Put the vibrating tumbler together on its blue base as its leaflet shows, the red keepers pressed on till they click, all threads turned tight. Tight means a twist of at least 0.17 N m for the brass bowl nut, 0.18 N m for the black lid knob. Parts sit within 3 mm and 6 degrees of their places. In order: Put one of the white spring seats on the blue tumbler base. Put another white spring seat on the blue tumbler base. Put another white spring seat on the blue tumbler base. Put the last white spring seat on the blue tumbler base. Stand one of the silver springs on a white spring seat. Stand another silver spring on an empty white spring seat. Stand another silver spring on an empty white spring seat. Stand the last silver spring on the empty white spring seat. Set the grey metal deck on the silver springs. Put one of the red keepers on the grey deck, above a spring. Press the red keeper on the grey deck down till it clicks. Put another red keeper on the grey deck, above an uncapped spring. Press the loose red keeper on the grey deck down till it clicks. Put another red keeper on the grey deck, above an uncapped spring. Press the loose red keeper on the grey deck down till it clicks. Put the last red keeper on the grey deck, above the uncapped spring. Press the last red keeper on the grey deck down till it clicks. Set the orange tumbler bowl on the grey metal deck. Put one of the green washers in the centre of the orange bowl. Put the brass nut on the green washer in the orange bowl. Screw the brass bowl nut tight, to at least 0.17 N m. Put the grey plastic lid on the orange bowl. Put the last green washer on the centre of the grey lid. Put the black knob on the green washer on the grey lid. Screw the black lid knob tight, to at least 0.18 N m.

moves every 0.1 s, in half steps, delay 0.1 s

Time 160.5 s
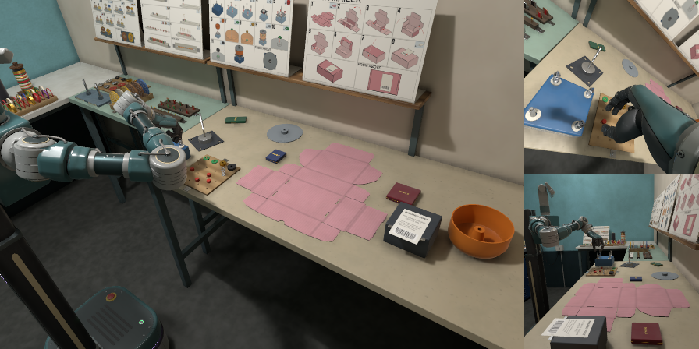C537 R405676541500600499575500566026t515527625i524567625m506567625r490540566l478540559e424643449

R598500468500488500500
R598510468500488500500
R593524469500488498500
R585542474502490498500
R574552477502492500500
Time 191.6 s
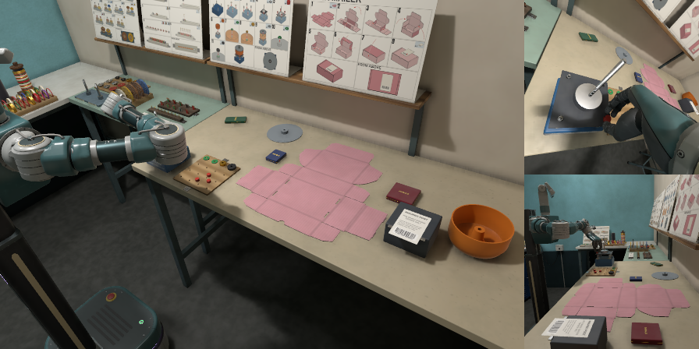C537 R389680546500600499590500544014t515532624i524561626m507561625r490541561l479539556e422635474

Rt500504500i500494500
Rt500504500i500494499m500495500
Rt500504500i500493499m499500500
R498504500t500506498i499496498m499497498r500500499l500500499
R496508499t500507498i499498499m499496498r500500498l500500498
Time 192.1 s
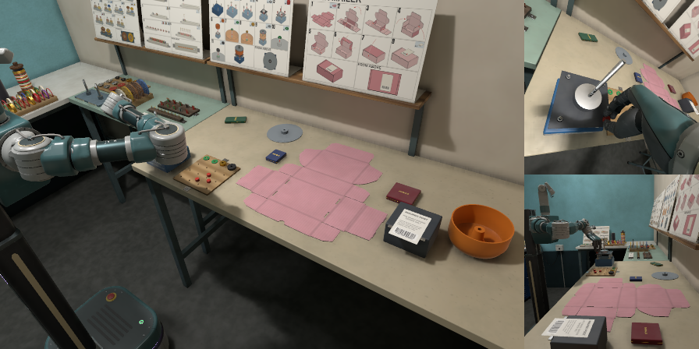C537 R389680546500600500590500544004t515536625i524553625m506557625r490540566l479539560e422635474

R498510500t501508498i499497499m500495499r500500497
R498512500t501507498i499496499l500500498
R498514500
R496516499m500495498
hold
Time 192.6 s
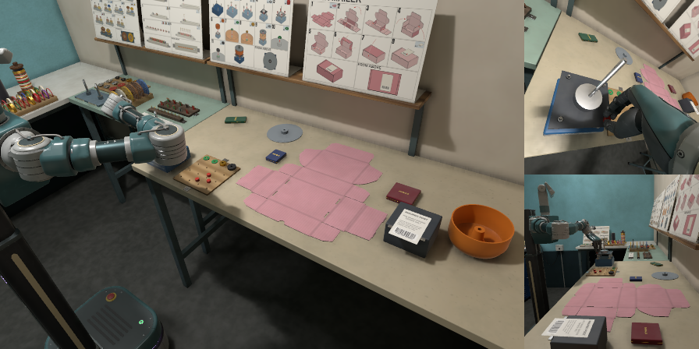C537 R389680546500600500590499544003t515536624i524552625m506557626r490540563l478539557e422636474

R496514497
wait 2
R496510497t501504499i500499500m500497499
R496504497t500501500i500499500m500499500
R496502497t500499500i500501500m500501500
R496502497t500498500i500502500m500502500
R496502497t500497500i500503500m500503500
Rt500497500i500503500m500504500
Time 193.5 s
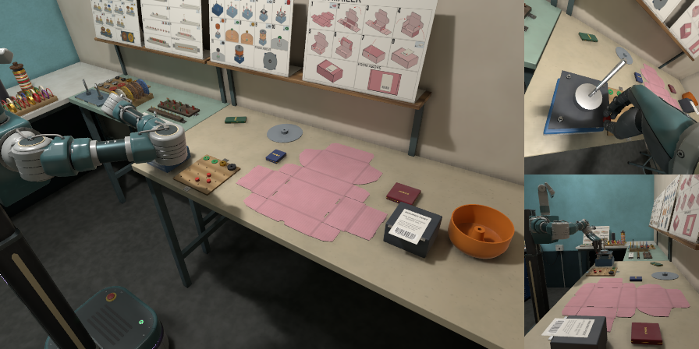C537 R389680546500600500590500544006t515535624i524554625m506558626r490540563l478539557e422636474

R496504499t500495500i500508500m500506500r500500501l500500501
R498506500t500497500i500509500m500504500r500500502
R498508500t500499500i500509500m500501500l500500502
R498508500i500503500r500500502l501500501
R496506499i500499500l501500501
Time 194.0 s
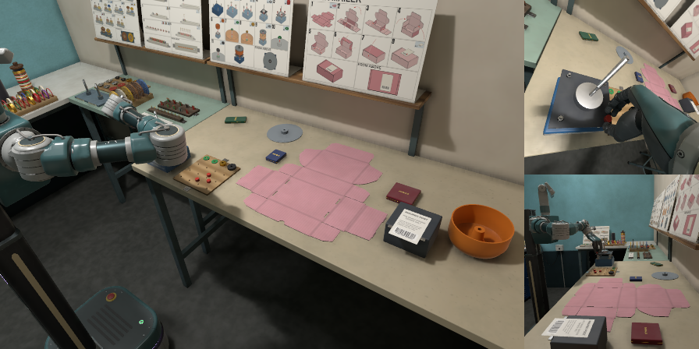C537 R389681546500600499590500544018t515531624i524564625m506563626r490540565l478539559e422636473

hold
hold
Rt500503500i500499500m500497500
Rt500505500i500496500m500494500
hold
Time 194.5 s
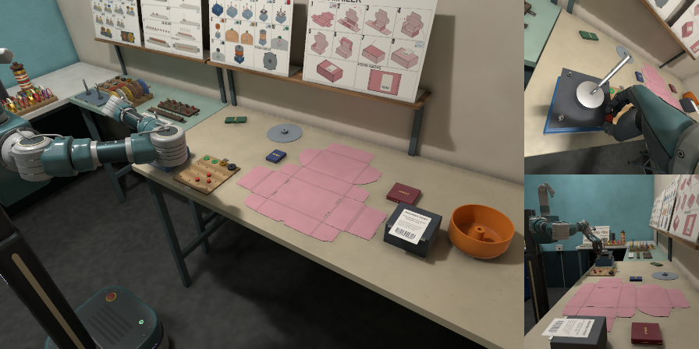C537 R389682546500600499590500544013t515533624i524561625m506560626r490540566l479539559e422637473

Rt501500500i500496500m500497500
Ri500496500m500500499
Ri500496500
R496496499t500503499i499500500m500498499
R496492499t501509498i499498499m500494498r500500499l500500499
R496492499t501514496i498495498m500492497r500500497l500500497
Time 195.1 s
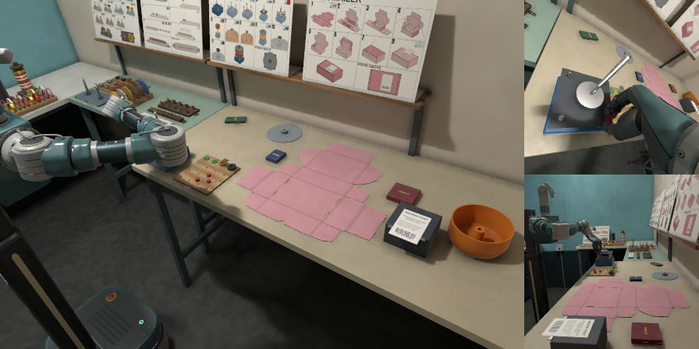C537 R389682546500600499590500544011t515533624i524558626m506559626r490540566l479539559e422636474

hold
Rt501513496i499493497m499492497r500500497
Rt501514495i499492497m499491496r500500497l501501498
Rt501512496i499494498m499493497r500500498
Rt500504499i499499500m500498499r500500501l501500500
Rt500499500i499501500m501501500l500499501
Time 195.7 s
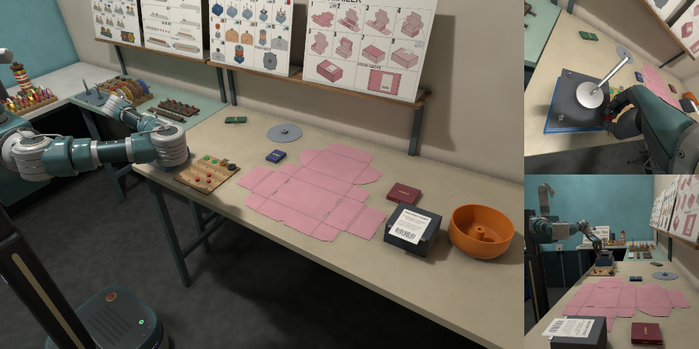C537 R389681546500600499590500544008t515535624i524558625m506558626r490540561l479540555e422636474

R498496500t500498500i500502500m501502500
R498494500t500498500i500502500m501502500
R498486500t500498500i500503500m500502500e503488496
R501478496t500495500i500506500m500506499r500500501l500500501e505470493
R516472486t500494500i500507500m500507499r500500502l500500502e508464475
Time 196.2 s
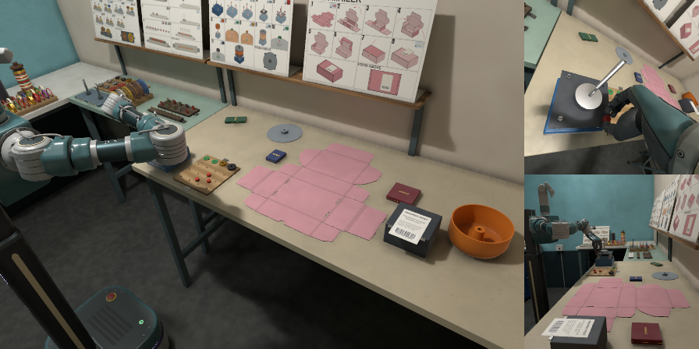C537 R389679546500600500590500544016t515531624i523562625m507562626r490540563l479539557e423633473

R535472471t500495500e512472447
R557482456r500500502l500500502e514484415
R571496446500498500500e511492395
R582510439500496500500e503498381
R579524441500494500500e495510382
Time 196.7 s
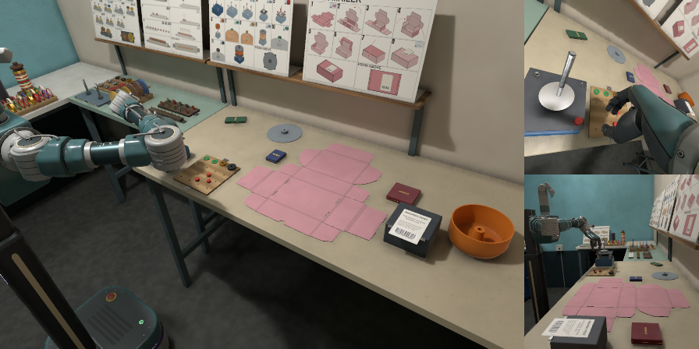C537 R405676534500600500589500545026t515526624i524567626m507568625r490540566l478539559e425629452

R570550448e489524399
R557570458500496498500e486526419
R541576468e489516440
R532570476
R523554483
